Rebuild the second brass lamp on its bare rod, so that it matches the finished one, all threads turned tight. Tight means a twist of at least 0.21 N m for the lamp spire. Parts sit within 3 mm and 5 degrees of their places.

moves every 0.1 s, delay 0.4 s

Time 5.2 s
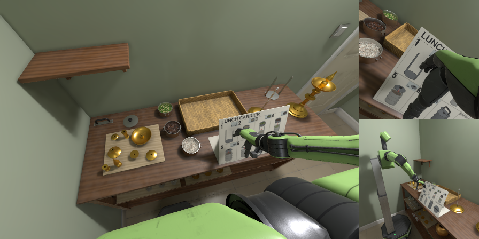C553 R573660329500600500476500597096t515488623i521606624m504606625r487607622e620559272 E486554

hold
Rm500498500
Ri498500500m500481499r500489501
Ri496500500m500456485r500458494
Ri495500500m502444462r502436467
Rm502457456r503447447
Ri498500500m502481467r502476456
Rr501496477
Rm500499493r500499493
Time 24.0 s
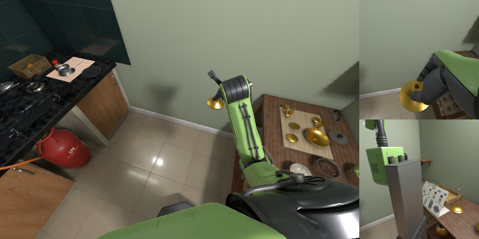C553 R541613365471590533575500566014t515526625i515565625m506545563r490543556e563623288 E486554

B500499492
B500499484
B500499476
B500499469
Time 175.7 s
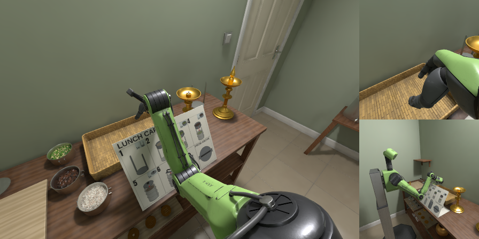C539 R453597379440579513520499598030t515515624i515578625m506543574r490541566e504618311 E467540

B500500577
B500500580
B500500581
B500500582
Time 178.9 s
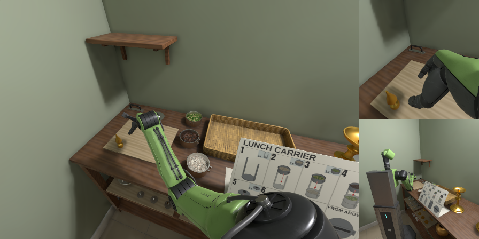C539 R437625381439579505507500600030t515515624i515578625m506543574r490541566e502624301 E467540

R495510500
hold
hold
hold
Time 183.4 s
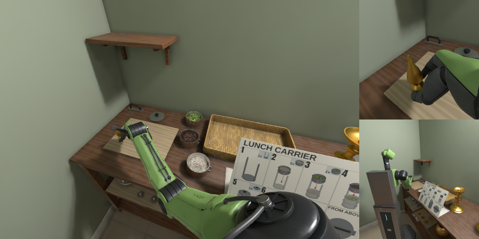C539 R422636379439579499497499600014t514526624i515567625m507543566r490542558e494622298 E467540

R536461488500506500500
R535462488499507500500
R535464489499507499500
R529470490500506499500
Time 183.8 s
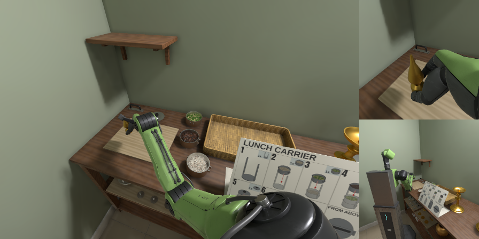C539 R439617375438579505506499600014t514526624i515567625m507544563r490543556e501625299 E467540

R521478492500504500500
R512486495500503500500
R505494498
hold
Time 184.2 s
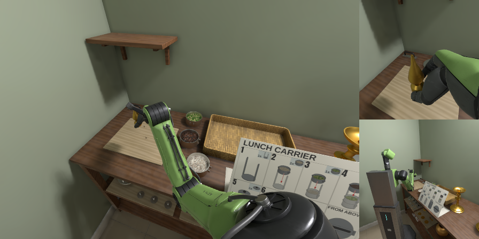C539 R454602370439579511516499599014t514526624i515567625m507544563r490543556e506624304 E467540

hold
hold
B500500498
B500500490
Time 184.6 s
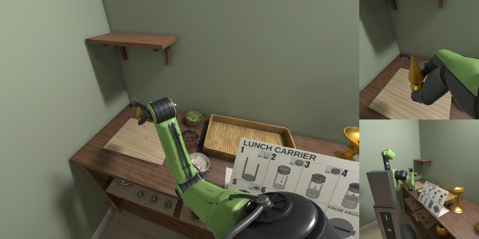C539 R457599369440579512519499598014t514526624i515567625m507544563r490543556e507623305 E467540

B500500479
B500500467
R502498500 B500500457
B500500447
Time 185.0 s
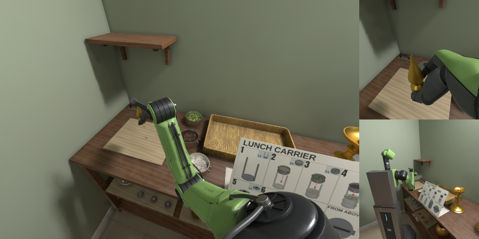C539 R457599369440579512519499598014t514526624i515567625m507544563r490543556e508623306 E467540

B500500439
R501499499 B500500432
B500500427
B500500424
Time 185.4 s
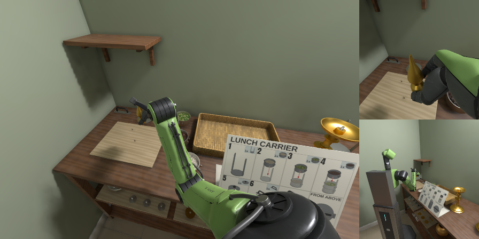C539 R457599369440579513519499598014t514526624i515567625m507544563r490543556e508623306 E467540

R501499500500500500500 B500500422
B500500421
B500500421
B500500423
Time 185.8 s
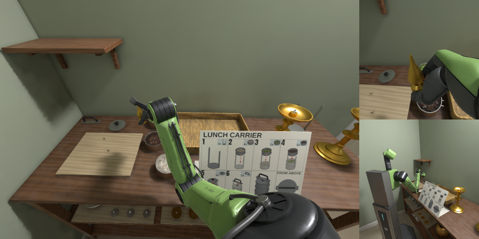C539 R457599369440579513519499598014t514526624i515567625m507544563r490543556e508623306 E467540

B500500429
R500499499 B500500435
B500500442
B500500450
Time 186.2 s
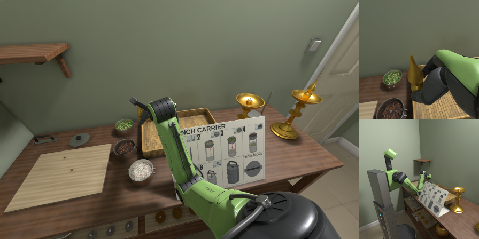C539 R457599369440579513519499598014t514526624i515567625m507544563r490543556e508623306 E467540

R500499499 B500500460
R499499499 B500500470
B500500482
B500500492
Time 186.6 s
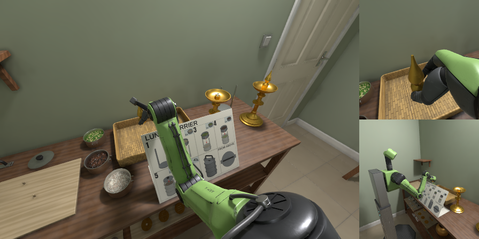C539 R457599369440579513519499598014t514526624i515567625m507544563r490543556e507623306 E467540

R499499500
hold
hold
R500498499500500500500
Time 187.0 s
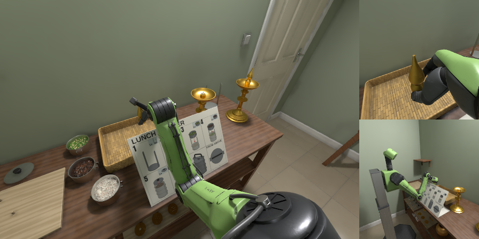C539 R457599369440579512519499598014t514526624i515567625m507544563r490543556e507623306 E467540

hold
hold
hold
R508497506500503500500
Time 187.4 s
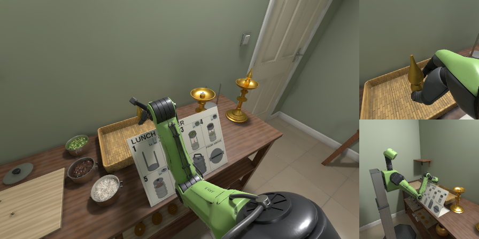C539 R457599369440579512519499598014t514526624i515567625m507544563r490543556e507623306 E467540

R518494513500507500500t505523493m500501499r500501500
R529491521500512500500
R536489527500515500500
R540488530500516500500
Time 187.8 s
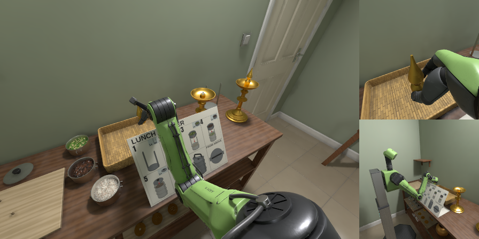C539 R458599370440579513520499598014t514526624i515567625m507544563r490543556e508623307 E467540

R542487531500517500500t502523493
R543487530501517500500
R544487530501516500500
R544488529500516499500
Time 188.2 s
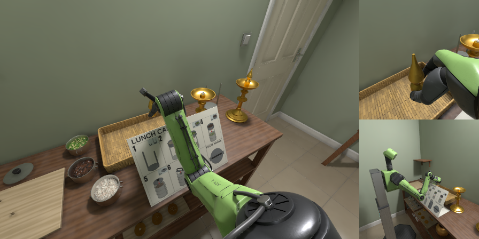C539 R472595382444579525540499592015t517526624i515567625m507545562r490543556e518618315 E467540

R545488529500516499500
R545488528501515500500
R546488527501515500500t501523493
R546488526500514500500
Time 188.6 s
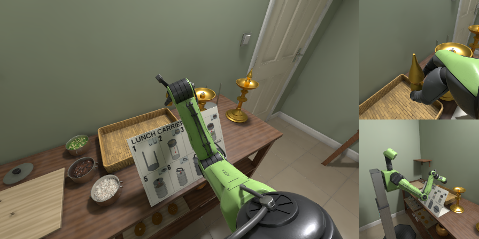C539 R491590395452579538561499579015t517526624i515567625m507545562r490544556e530611323 E467540

R546490526500513499500
R544496524501512499500
R541501522501511500500
R532506516500509500500
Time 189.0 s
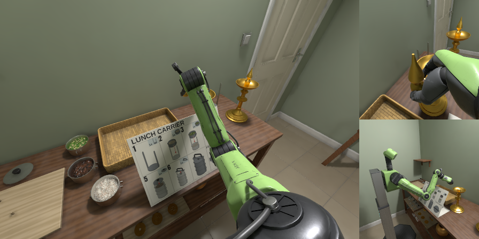C539 R510585408461579547577499564015t516526624i515567625m507545562r490544556e540603329 E467540

R521507510500505500500
R510505504
R503501500500501500500
hold
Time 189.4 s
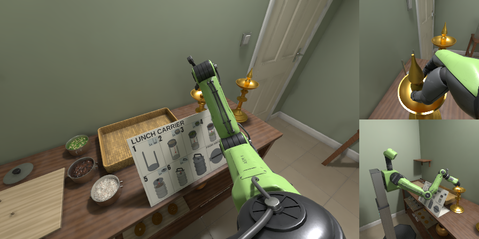C539 R527586418469579553586499551015t515526624i515567625m507545562r490544556e547598331 E467540

R500498499501500500500
hold
R500499499
hold
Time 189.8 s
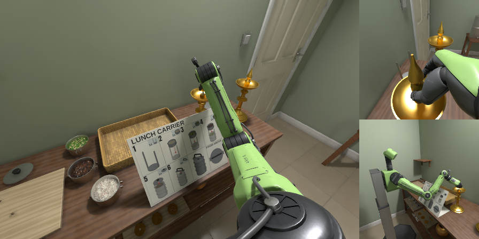C539 R530587420471579553587499549015t515526624i515567625m507545562r490544556e549597331 E467540

R499501499500499499500
R499504500
R499506500501499499500
R499506499
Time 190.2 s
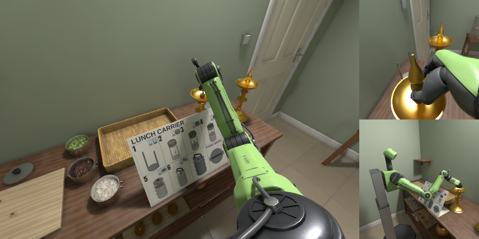C539 R530587420471579554587498549015t515526624i515567625m507545562r490544556e549598330 E467540

R499504499
R499503500
R499504499
R500504499
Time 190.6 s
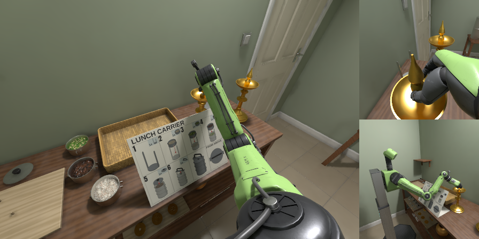C539 R530590420471579554586497550015t515526624i515567625m507545562r490544556e550599329 E467540

R500502499t501522493i504477492
hold
hold
R500500499t500511497i502488497
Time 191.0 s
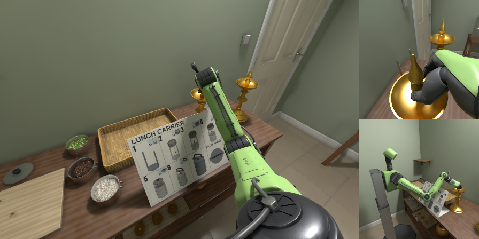C539 R530592420471579554586497550015t515526624i515567625m507545562r490544556e550600328 E467540

Rt500501500i499500500
Rt500499500i500502500
Rt500497500i500503500
Rt500497500i500503500
Rt500493500i500506500m500499503r500499502
Rt500495500i500505500m500499506r500499505
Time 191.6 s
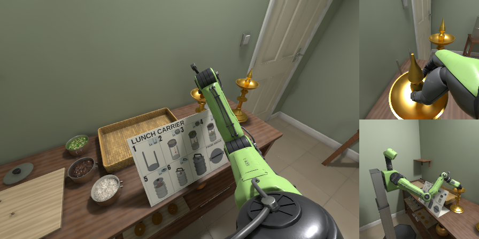C539 R530592420471579554586497550017t516525625i514569626m507545562r490544556e550600329 E467540

Rr500499505
Rm500500506r500499505
Rm500500506r500499505
Rm500499505r500499504
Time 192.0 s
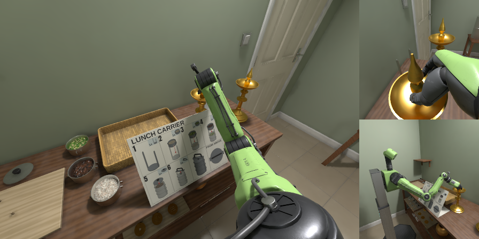C539 R530592420471579554586497550024t516520624i515574626m507545564r490543557e550600328 E467540

Rr500499503
Rr500499502
Rm500500501
hold
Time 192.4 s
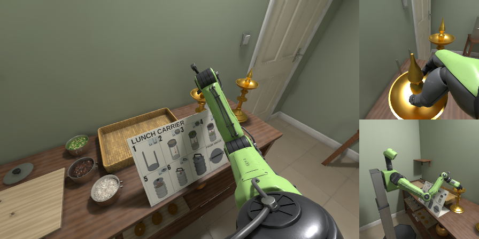C539 R530592420471579554586497550026t515518624i515576626m507544572r490541563e550600328 E467540

R500496500t499492500i500508500
R500490500499499499500t499483500i500516500
R500488501497497497500t500477500i500523500
R500491503495495494500t500479500i500520499
R501494505494493492500t500486499i500513498
R501495505494492492500t500493499
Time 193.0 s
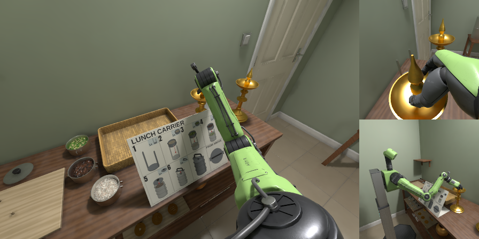C539 R530590420471579554586497551036t515512625i515583626m507543574r490540566e550599329 E467540

R501495505495491492500
R500495504495491491500
R500495504495491491500
R500495504496491492500
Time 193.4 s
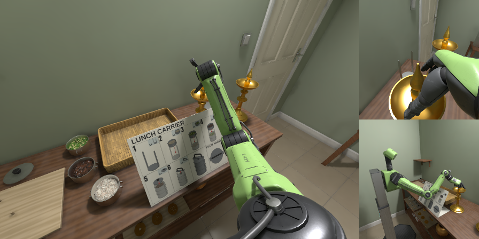C539 R530588421475586544580493559068t515490624i515604624m507543574r490540566e547595332 E467540

R500495504496490492500
R500495504496490492500
R499496504497490492500
R499496504497490492500
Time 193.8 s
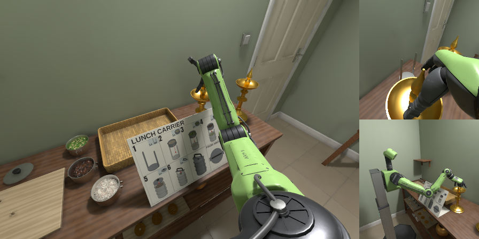C539 R531586423481592535570488571069t515489623i515604624m507543574r490540566e544592335 E467540

R499496503497490492500
R499496503498490492500
R499496503498490491500
R498496503498490491500
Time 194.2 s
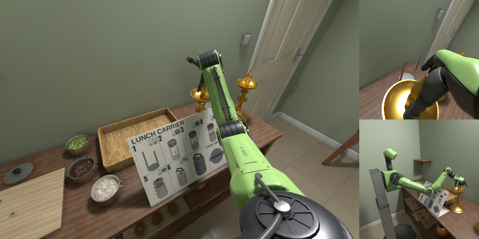C539 R531584424488596527557484581069t515489623i515604624m507543574r490540566e542588336 E467540

R498496502499490491500
R498497502499490491500
R499497502499491492500
R499497502500493494500
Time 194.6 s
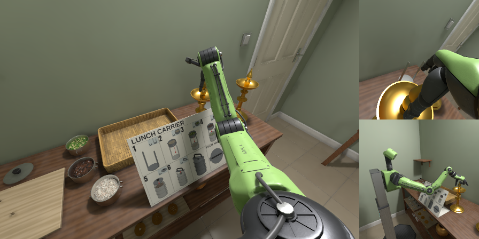C539 R531582426497597523541481589069t515489623i515604624m507543574r490540566e541586337 E467540

R499497501500496496500
hold
hold
hold
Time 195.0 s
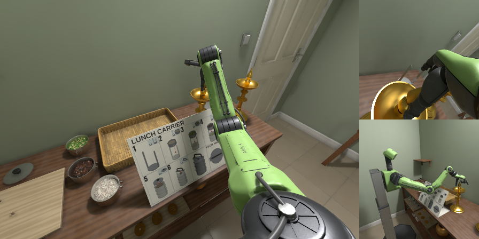C539 R530581427506597522527478594069t515489623i515604624m507543574r490540566e540585338 E467540

hold
hold
R501500500
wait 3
R500500505500499500500
R499500511500498500500
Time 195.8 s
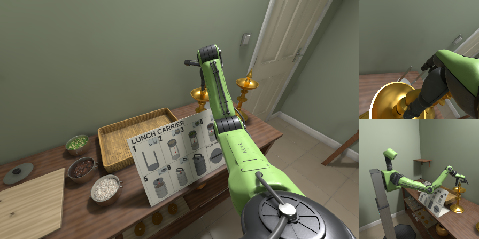C539 R531581427507597522525477594069t515489623i515604624m507543574r490540566e540585338 E467540

R496500512500497500500
R494500511500496500500
R496500514501497500500t501504501
R501500518501497500500t502507503
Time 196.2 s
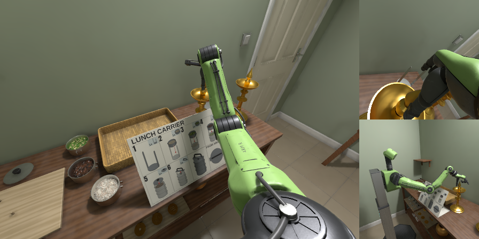C539 R531581429506597522524477594070t515489623i515604624m507543574r490540566e539584339 E467540

R507500520t501512504
R512500519t497516505
R517500515t492517505
R519500508500501499500t490512503
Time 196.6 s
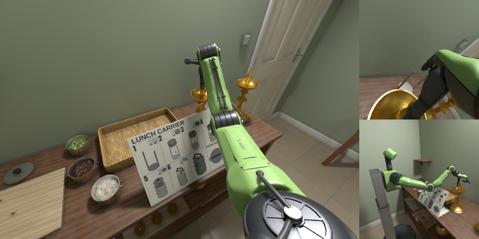C539 R529581435505597522519478596080t519479620i515604624m507543574r490540566e536580341 E467540

R514498499500502500500t494502500
R507499492500503500500t498496499
R501500487501504500500t500493498
R498500483500504500500t501494499
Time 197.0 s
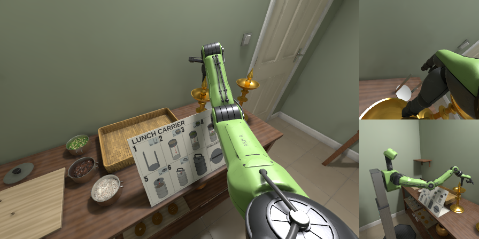C539 R535581439505597522520478595063t516496625i515604624m507543574r490540566e537574341 E467540

R495501482
R489501482t502491498
R483500486500499500500t505488497
R481500492500498500500t509488497
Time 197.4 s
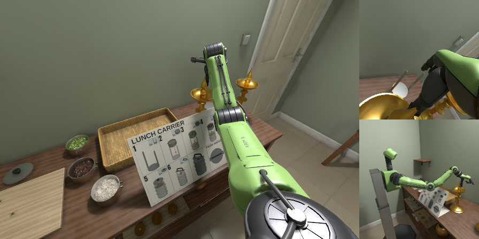C539 R537581435506597522525477594061t513497625i515604624m507543574r490540566e540579340 E467540

R483501500500497500500t513492498
R489501508500497500500t511498500
R497501514500497501500t505501500
R502500516500497500500t499504502
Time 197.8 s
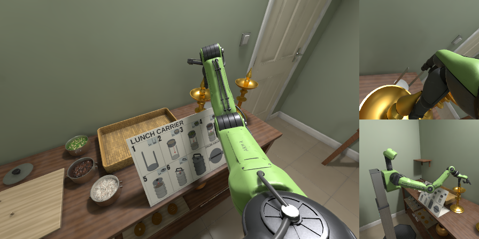C539 R531581430507597522523477594073t509486622i515604624m507543574r490540566e539583339 E467540

R506499517500498500500t496507503
R512499517t493510504
R517500514t490513504
R519500508500501499500t491510503
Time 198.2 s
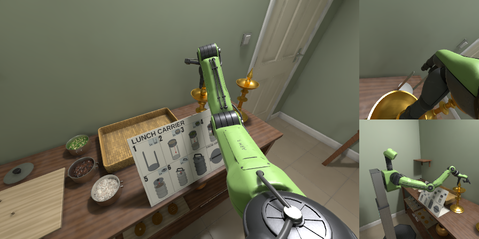C539 R529581435505597522519477595078t523481620i515604624m507543574r490540566e536579340 E467540

R517500500500502500500t488506501
R509498493501503500500t495499499
R500499487501503500500t497496499
R495500483500503500500t499495499
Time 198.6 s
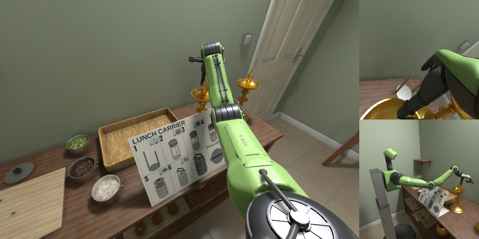C539 R535581439506597522520478595066t518493624i515604624m507543574r490540566e537574341 E467540

R493501482500502500500
R489501482t503492498
R484500486499499500500t506489497
R481500492499498500500t510488497
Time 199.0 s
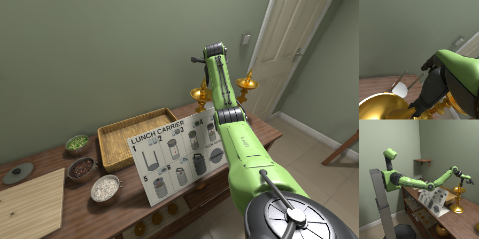C539 R537581435507597522525477594062t512496625i515604624m507543574r490540566e540579340 E467540

R482500500500497501500t513492499
R488501508500497501500t512498500
R498501514500497500500t504502501
R504500516500497500500t498505501
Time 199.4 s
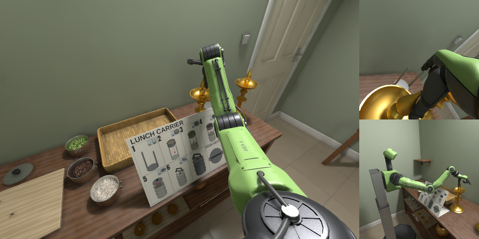C539 R532581430507597522524477594069t506489622i515604624m507543574r490540566e539582339 E467540

R507499516t497506502
R512499517t494510504
R517500514t492511504
R519501508500501499500t488509503
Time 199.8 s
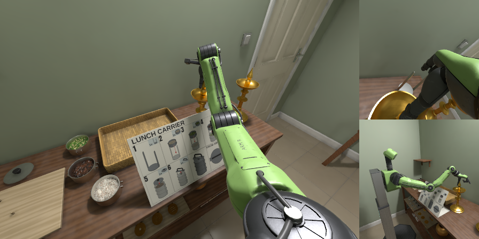C539 R529581435505597522519478596078t523481620i515604624m507543574r490540566e536579340 E467540

R516501500500502499500
R509498493501503500500t494499499
R500499487500504500500t498497499
R496500483500503500500t500496499
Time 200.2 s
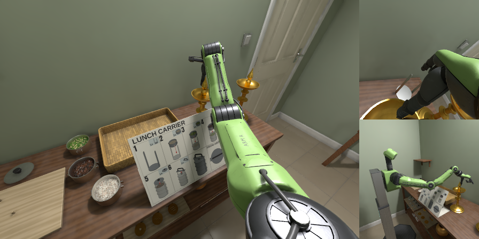C539 R535581439505597522520478595066t519492624i515604624m507543574r490540566e537574341 E467540

R493500482500502500500
R489501483t503492498
R484501486499499500500t506489498
R482500490500498500500t510488498
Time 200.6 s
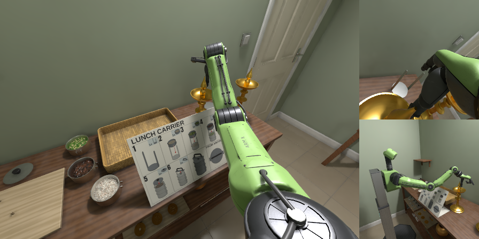C539 R537581435507597522525477594062t512496625i515604624m507543574r490540566e540579340 E467540

R485500490500500500500t513492499
R494502489t510498500
R502501493500502500500t501503501
R503500497t497504501
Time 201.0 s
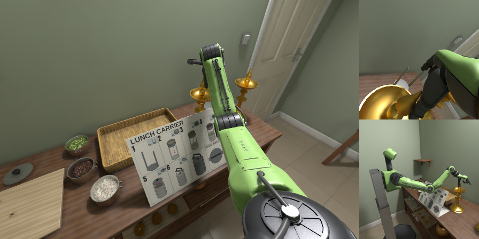C539 R531581430507597522523477594072t510486622i515604624m507543574r490540566e539583339 E467540

Rt496504501
R499499500
hold
R500500506500499500500
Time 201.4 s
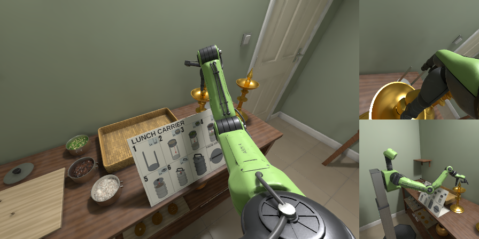C539 R531581427507597522525477594072t518487623i515604624m507543574r490540566e540586338 E467540

R499500511500498500500
R496500512500497500500
R493500511500496500500
R496500514500497500500t501504501
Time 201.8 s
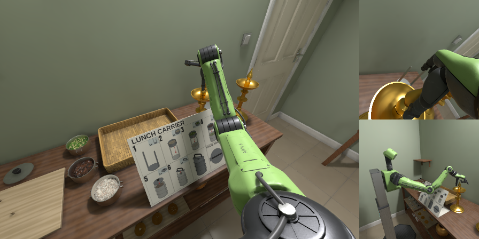C539 R531581428507597522525477594070t515489623i515604624m507543574r490540566e540585338 E467540

R501500518500497500500t502507502
R507500520t500511504
R513500519501499500500t495513504
R517501514t491513504
